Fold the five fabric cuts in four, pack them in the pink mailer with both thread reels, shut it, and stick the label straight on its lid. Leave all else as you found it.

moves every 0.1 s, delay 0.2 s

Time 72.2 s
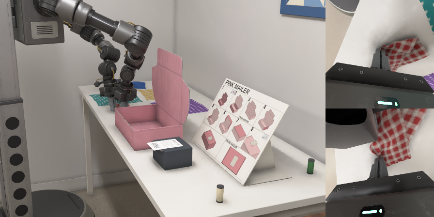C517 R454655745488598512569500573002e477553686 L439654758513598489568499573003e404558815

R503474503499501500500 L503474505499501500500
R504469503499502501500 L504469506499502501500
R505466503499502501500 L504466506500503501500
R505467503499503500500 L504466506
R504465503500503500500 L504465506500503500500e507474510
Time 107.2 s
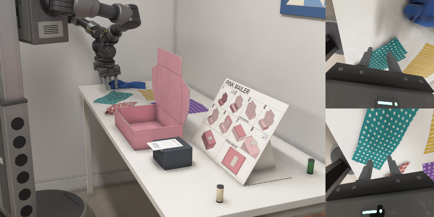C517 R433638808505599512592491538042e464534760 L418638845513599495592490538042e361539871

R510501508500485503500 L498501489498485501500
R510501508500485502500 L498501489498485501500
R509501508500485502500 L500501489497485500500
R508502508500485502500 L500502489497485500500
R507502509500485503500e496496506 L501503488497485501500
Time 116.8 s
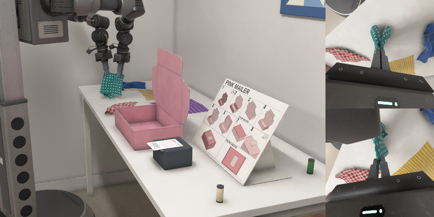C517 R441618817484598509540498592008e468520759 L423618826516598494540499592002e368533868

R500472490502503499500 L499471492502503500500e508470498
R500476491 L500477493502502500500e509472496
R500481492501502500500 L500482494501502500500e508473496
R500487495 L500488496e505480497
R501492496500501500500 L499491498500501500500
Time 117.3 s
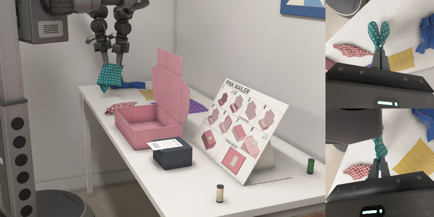C517 R441605813486598512543495590008e473511753 L423605822517598496543496590002e372519867

R500496498 L499496499
hold
hold
hold
hold
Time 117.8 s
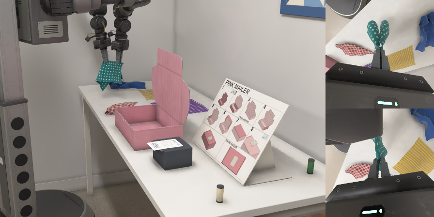C517 R441602812486598513544495590008e473509752 L423602821517598496544496590002e372516866

hold
hold
hold
hold
hold
hold
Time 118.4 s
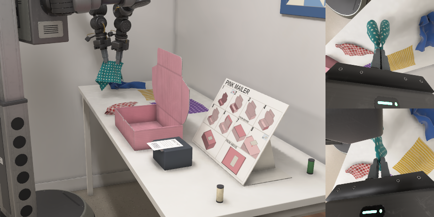C517 R441602812486598513544495590008e473509752 L423602821517598496544496590002e372515866

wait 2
R500501499 L499500499
R499501497500501499500 L498501497501500500500
R498502494 L497501494
R496502491499501500500 L495502491501501499500
R495502488 L493503488500500499500
R493503486500499500500 L492504485500499500500
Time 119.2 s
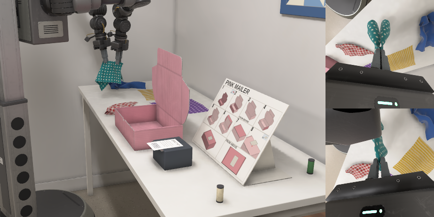C517 R440603811487598513544494589008e474509751 L422603820518598497544495590002e373516866

R493504484500498500500 L491504483500498501500
R492505482500497500500 L490505481500497501500
R492507481500497500500 L490507479500497500500e512500488
R491509481500497500500 L490509479501497500500e516493486
R491510482500497499500 L490510481501497500500e514498487
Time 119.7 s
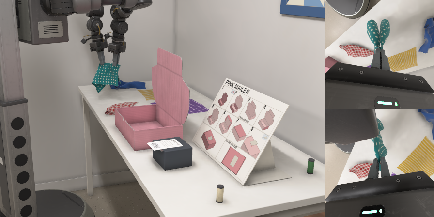C517 R436605802486598512542495591008e477511747 L418605810518598497541495591002e377518862

R491512483500497499500 L490511482500497500500e511505488
R492512486500497500500 L491512484500497500500
R493514489 L492514487
R496514492500498500500 L495514491500498501500
R498514495 L497515494
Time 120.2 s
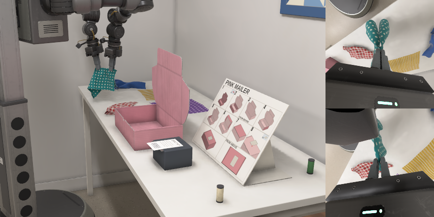C517 R432611795486598511537495593008e478516745 L414611802519598499537494593002e383520856

R499515498499499500500 L499515499
R501516502 L500516503499500500500
R503518508498500501500 L502518509498500500500
R504520512498500501500 L504520512497500501500
R506520515497500501500 L505520515497500501500
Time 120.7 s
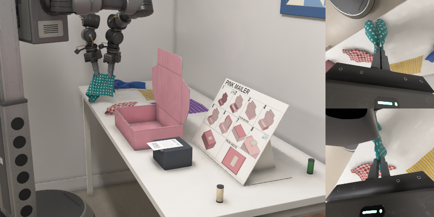C517 R432618794486598510536495593008e477522746 L413618801518598498536495593002e382527856

R506519515497500501500 L505520516497500501500e484520512
R506519515e489511514 L505519516
R505518514498500500500e489508513 L504519514498500501500
R506518514498500500500 L505518514498500501500
R506518514 L505518514498500501500
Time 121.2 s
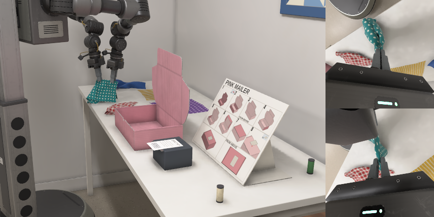C517 R435629802484599505536501593008e472528753 L416629809516598494536500593002e375535861

R506517515499500500500 L506517516
R506517514499500500500 L505517516498500500500
R506516515499500501500 L505517516
R506516515499500500500 L505517516498500500500
R507516516498500500500 L505516517499500501500
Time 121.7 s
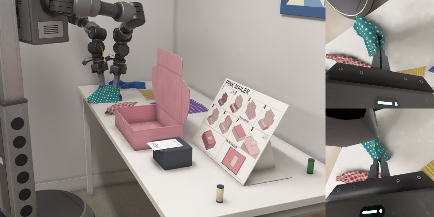C517 R437637808483598503536504593008e465534759 L419637816515598491536503593002e371541863

R507515516 L506515518499500501500
R507514516499500500500 L506514517499500501500
R507514516499500500500 L506514517
R507513516 L506512516499500500500
R507511515499501500500 L505511516
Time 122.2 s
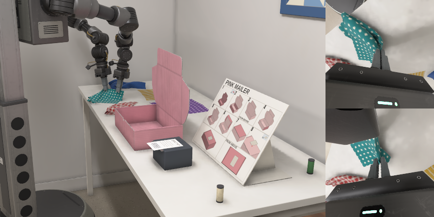C517 R440645816482598500536506593008e455541766 L422645824514598488536506593002e369545863

R506510514 L504509515499499501500e501501498
R505509512499500500500 L504508513
R505507510 L504506511
R505505509 L503506509500500500500
R504504507 L502504507
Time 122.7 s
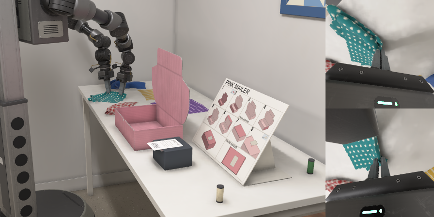C517 R443650824481598498536509593008e441548774 L425650832514598487535508593002e369546862

R503503506 L501504506499500500500
R502502504 L501502505
R502501503 L500501503500500501500
hold
hold
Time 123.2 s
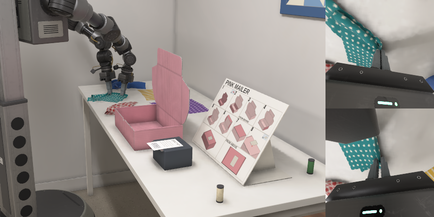C517 R444652827481598498536508593008e432552776 L426652834514598486535508593002e369547862

hold
R500500499500500500525 L500500501500500500531
hold
hold
L500499500
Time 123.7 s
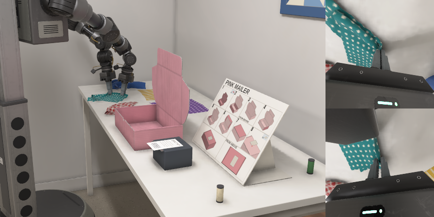C517 R445652827481598499536508593027e432552776 L426652834514598486536508593018e369547861

hold
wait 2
R500500500
hold
hold
L500499499
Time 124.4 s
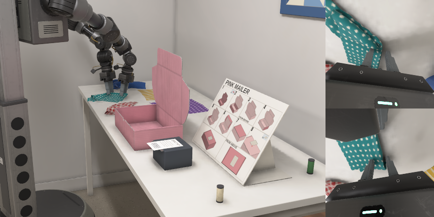C517 R445652827481598499536508593033e432552776 L426652835513598486535508593033e369547862

R500498500 L500498500
R500497500501500499500 L500497500501500500500
R500495500 L500496500
R500494500 L500496499501500500500
R501493500502501500500 L500495500502501500500
R500492500502501500500 L500494500
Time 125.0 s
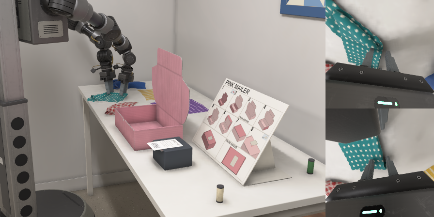C517 R445651827482598499536507593033e435550775 L426651835514598487535507593033e369546862

R501491499502501499500 L500494500502501500500
R500490499502501499500 L500493500502501500500
R500490498503502499500 L500492500502502500500
R500488499 L500491500502502500500
R500489498502502499500 L500492500502503500500
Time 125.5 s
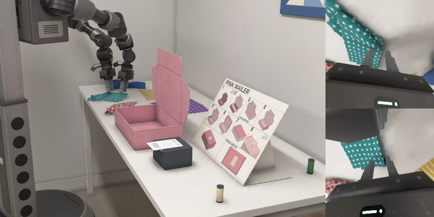C517 R445646827483599504538503592033e446544771 L426647835513599490538504593033e370544863

R501489497502503499500 L500492499503503500500
R501490495501503499500 L500493500503504501500
R502490492500504499500 L500493499502504501500
R503491488500505499500 L500494498502505501500
R505491484500507499500 L499494496502506500500
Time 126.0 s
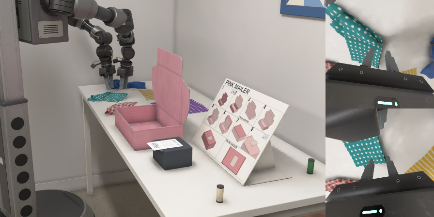C517 R445641825485599507542500591033e455540767 L426644835512599494542500591033e372541862

R506491479499508499500 L500495494501509501500
R507491475499509499500 L501495492501511501500e509491495
R507492473499510499500 L501495489501514501500
R508493471499511499500 L501495487502515501500
R508493470499511499500 L500495485502517502500
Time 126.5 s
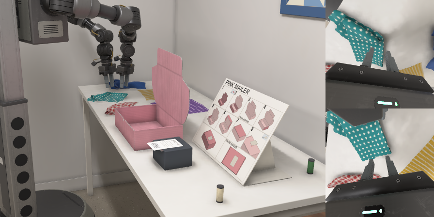C517 R448636814489599508555499583033e467537756 L426641831510599494557499582033e375537861

R508493469498511499500 L501495484501518502500
R507494471498511499500 L501496484501518502500
R506496472499510499500 L501497484501519502500
R506497473499510499500 L501497484501519502500
R505498475499509500500 L501497484501519501500
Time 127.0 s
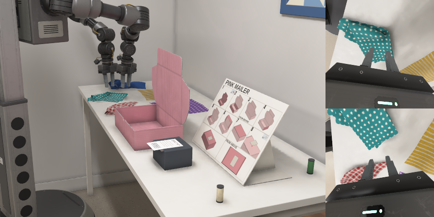C517 R452633801492599508569500573033e476536744 L426639824506600494577499563033e381534856

R504499478499509500500 L501498485501518501500
R503500479499509500500 L501499487501517501500e512493487
R502500481499508500500 L501499489501516501500
R501500481499508500500 L501499490501514501500
R501500481499508499500 L502501490501513501500
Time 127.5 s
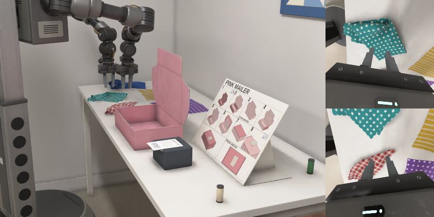C517 R454633788494600508580500560033e481536734 L427638817502600495594500533033e386531849

R500500482499508499500 L503501490502514500500
R500500482499508500500 L504502491501514500500
R500500482499508500500 L504502492501513500500
R500500482499508500500 L504503492501513500500
R499500484500507500500 L505503492501513500500
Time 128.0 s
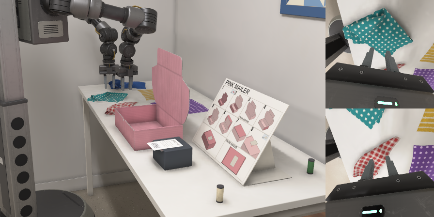C517 R454633779496600507588500548033e484537726 L428639812500600497599500510033e391531844

R498500484500507500500 L506504492501513500500
R498500484500507500500 L506504493501512500500e505508490
R497500485499507500500 L506505494501512500500e502513492
R497500486499507500500 L506505495501511500500e500514494
R497500488499506500500 L506504495501510500500e501511493
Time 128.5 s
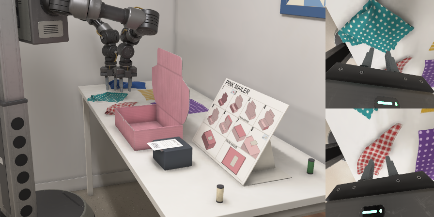C517 R454633772497600507593500538033e486538720 L431640808499600498600501490033e393533838

R497500489500505500500 L505504496501508500500e501509493
R498500491500504500500 L505504496500507499500e501507495
R498500492500504500500 L504504497500507499500e502506495
R498500493499504500500 L504504498501506500500e500507495
R498499495 L504503498501505500500e500507495
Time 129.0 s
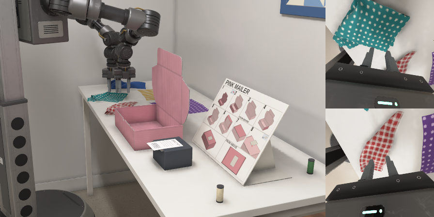C517 R452633766498600507596500529033e487539716 L434643806499600499597500475033e394538835

R498500496500502500500 L503503498500504500500e499507497
R499500497500502500500 Le499505499
R499500497 L501501499500502500500
hold
hold
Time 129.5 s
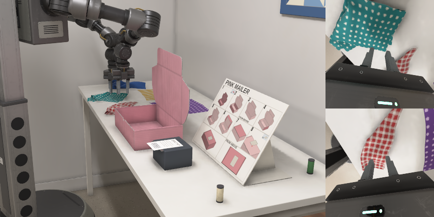C517 R452633764498600506597500524033e487539715 L435644806499600500595501468033e394540834

hold
L500505500
L500512499
L499518499500500499500
L500520499e496518494
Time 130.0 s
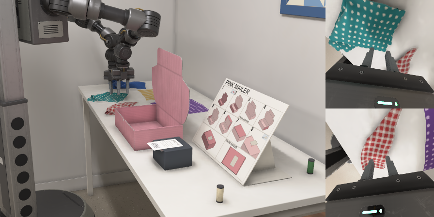C517 R452633764498600506597500524033e487539715 L435647805499600500594501467033e394542833

L500519499e495519494
L499516499e496517494
L500509500
L500503500
hold
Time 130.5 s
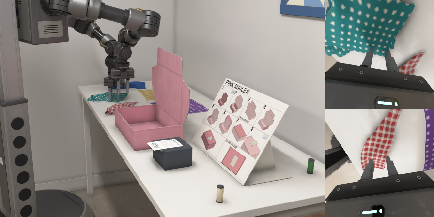C517 R452633764498600506597500524033e487539715 L435655805500600500594500467033e392550830

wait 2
L500501500
L500502500
L500502500
L500502500
L500503500
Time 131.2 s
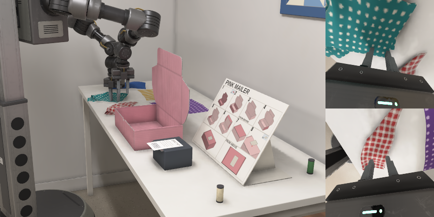C517 R452633764498600506597500524033e487539715 L435655805500600500594500467033e392550830

hold
hold
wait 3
L500502500500499500490
L500502500500499500490
L500502500500500500490
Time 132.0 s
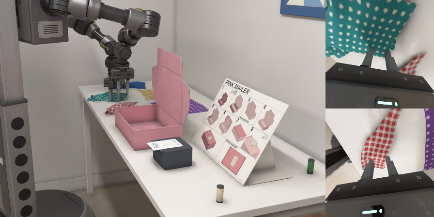C517 R451633763498600506597500524033e487539715 L435655805500600501595500468032e392550829

L500503500499501499490
L500502500499500499490
L500502500500500500493
L500503500500500500494
L500503499500500500495
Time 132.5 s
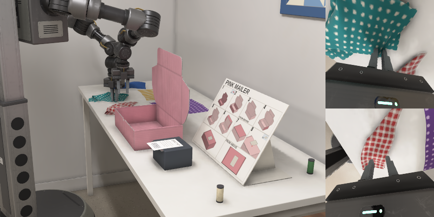C517 R451633763498600506597500524033e487539715 L435655805500600500595500468006e392550829

hold
L500502500
hold
hold
L499503500
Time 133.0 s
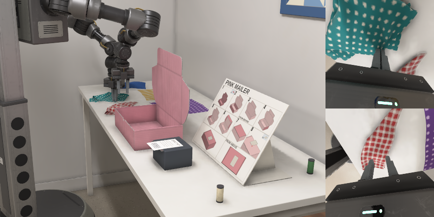C517 R451633763498600506597500524033e487539715 L435655805500600501595500468002e392550829

hold
hold
L500502500
hold
hold
L499503500
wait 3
L500501500
L500500500
L500497500
R500500501 L500493501
R499500502 L500489502
R499500503 L500486503
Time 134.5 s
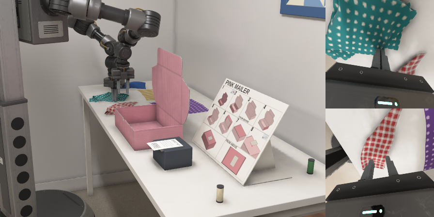C517 R452633764498600506597500524033e487539715 L435653805500600501595500468002e392549830

R499500504500501500500 L501484505499499500500
R499500505 L502482507
R498500507 L502482510499499501500
R498500509500501500500 L501482511500498501500
R498500510 L501482513500498500500
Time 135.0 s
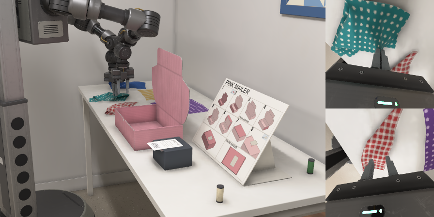C517 R451633766498600506597500524033e486539717 L436646808500600500595500469002e392544835

R497500512500502500500 L501484513500498500500
R496501514500503500500 L502485517500497500500
R496502518500504500500 L502485520500497500500
R495502521500505500500 L502485524500497500500
R495503524499506499500 L502487527500496500500
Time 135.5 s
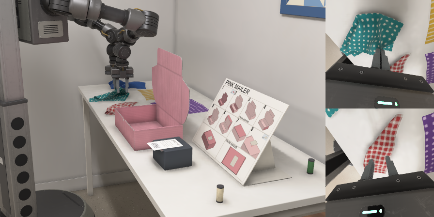C517 R450633774499600506598500518033e484540723 L437637817500600500596500473002e390538841

R494504525499507499500 L501489528500495500500
R494504526499508500500e489502525 L501491529500495500500
R494504525500507500500e489501524 L501495527500496500500
R494505524500507500500 L501498525500496500500
R494506523499507500500 L501500523500496500500
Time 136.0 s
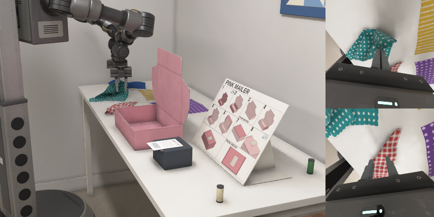C517 R447635785500600505600500508033e479542736 L438633829500600500598500480002e387534847

R494506523499507500500 L501501524500495500500
R494508524499506500500 L501502524500495500500
R494509524499506500500 L501504524500495500500
R495509523498507500500 L501505522500496500500
R495509521498507500500 L500506520500496500500
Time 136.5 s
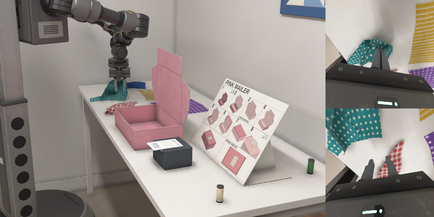C517 R444639797500600503600500496033e471545747 L438633841500600499599500488002e385535850

R495509519499506500500 L500506518501497500500
R495508516499505500500 L500506515501497500500
R497506513499504499500 L500505511500497500500
R498504510499503499500 L500505509
R499503506500502500500 L500504507500499500500
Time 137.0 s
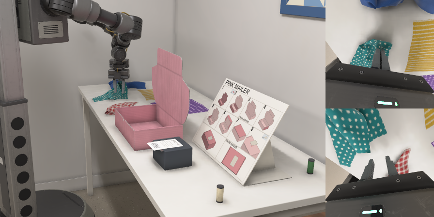C517 R442643806500600500599500486033e463548756 L438637850500600499600500494002e385537849

R499502504 L500502504
L500501501
hold
L500500500
hold
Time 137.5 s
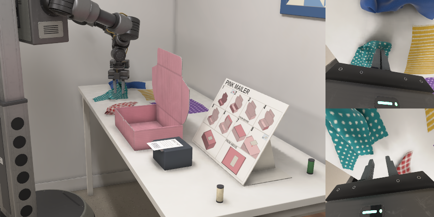C517 R441644808500600500599500484033e461548757 L438638852500600499600500494002e385538849

hold
R500500500
R500500502 L500500500500499500500
R501500505501498499500 L500500500499499500500
R503501510502495499500 L500500500498498500500
R504502514503493500500 L500500500497498500500
R505503517503493500500 L499499500497497500500
R505504517504492500500 L499499500497497500500
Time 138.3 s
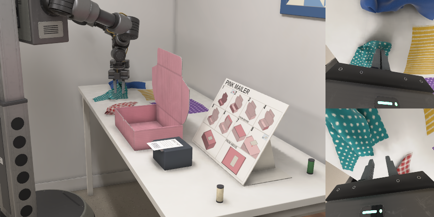C517 R442644811501600502599500489033e460548759 L439637852500600498600500496002e385538849

R506505516504492499500 L500499500496497499500
R505506514503492499500 L500500500496497499500
R504508513503493500500 L500500500496497500500
R504510512503493500500 L500499500496497500500
R504514509502494500500 L500499500497497500500
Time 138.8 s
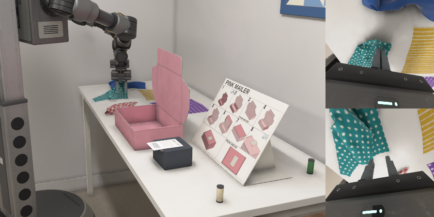C517 R445647819500600508600500503033e457549762 L438637852501600491600500502002e384539850

R503516507501494500500 L500499500497497500500
R502514505501496500500
R501509504 L500500500498499500500
R501505501
hold
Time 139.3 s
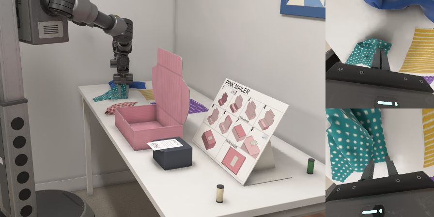C517 R446654823499600510599500511033e452552764 L438637852501599486600500505002e384540849

hold
hold
R500501500
hold
R500502500500499500500
R500502500
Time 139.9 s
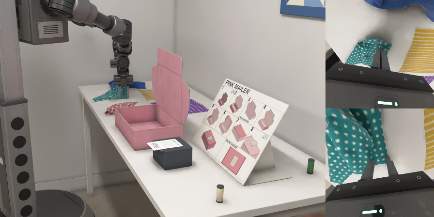C517 R447655823499599510599500511033e451553764 L438637852501599486600500505002e384540849

R500503500
R500503500
hold
hold
hold
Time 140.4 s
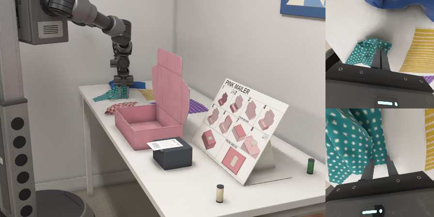C517 R447655823499599510599500512033e451553764 L438637852501599486600500505002e384540849

hold
R500503500500500500490
R500503500500500500490
R500502500500500500490
R500502500500500500490
R500503500500500500490
R500503500500500500493
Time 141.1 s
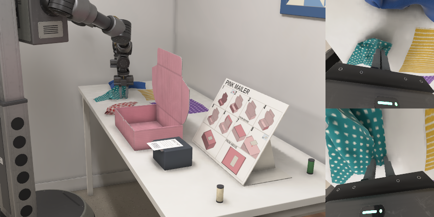C517 R447655823499600510599500512013e451553764 L438637852501599486600500505002e384540849

R500502500500500500493
R500502500500500500493
hold
R500503500
hold
R500502500501500499495
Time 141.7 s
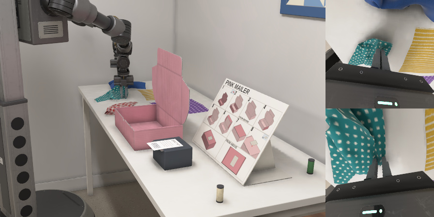C517 R447655823499600510599500512003e451553764 L438637852501599486600500505002e384540849

hold
R500503500500500500500
hold
hold
R500502500
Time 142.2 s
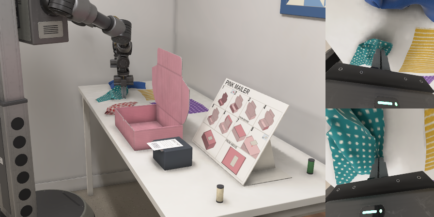C517 R447655823499599510599500512002e451553764 L438637852501599486600500505002e384540849

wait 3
R500503500
hold
hold
R500502500
hold
hold
R500501499 L500499500500499500500
R500499499 L500498500
R500495498 L500497501501498500500
